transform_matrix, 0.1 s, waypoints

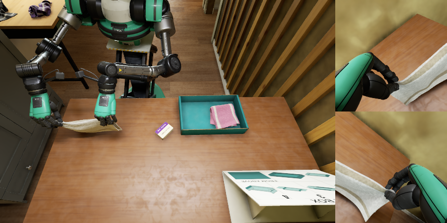R 659 -116 152, 1 9 -100, 97 25 3, 0, tips 19 45 122, 22 60 126, 5 56 125, -12 52 121, -28 54 110. L 626 77 154, 4 -10 -99, -100 -8 -4, 0, tips 17 -36 125, 22 -51 126, 8 -50 125, -13 -48 121, -28 -49 110. Base. Camera 941 390 774, -54 -8 -84, -15 99 0
right matrix: -0.254 0.967 0.013 0.659 0.964 0.252 0.089 -0.116 0.083 0.035 -0.996 0.152; gripper: 0.000; thumb: 0.019 0.045 0.122; index: 0.022 0.060 0.126; middle: 0.005 0.056 0.125; ring: -0.012 0.052 0.121; little: -0.028 0.054 0.110
left matrix: 0.072 -0.996 0.045 0.626 -0.993 -0.076 -0.095 0.077 0.098 -0.038 -0.994 0.154; gripper: 0.000; thumb: 0.017 -0.036 0.125; index: 0.022 -0.051 0.126; middle: 0.008 -0.050 0.125; ring: -0.013 -0.048 0.121; little: -0.028 -0.049 0.110
base: 0.000 0.000 0.000

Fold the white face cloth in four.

right matrix: -0.263 0.965 -0.005 0.684 0.961 0.262 0.085 -0.082 0.083 0.018 -0.996 0.152; thumb: 0.021 0.079 0.101; index: 0.019 0.034 0.113; middle: 0.004 0.047 0.120; ring: -0.012 0.053 0.121; little: -0.028 0.055 0.110
left matrix: 0.083 -0.996 0.028 0.651 -0.992 -0.085 -0.098 0.111 0.100 -0.019 -0.995 0.154; thumb: 0.022 -0.081 0.098; index: 0.017 -0.024 0.111; middle: 0.005 -0.039 0.118; ring: -0.013 -0.048 0.122
base: 0.001 0.000 0.000
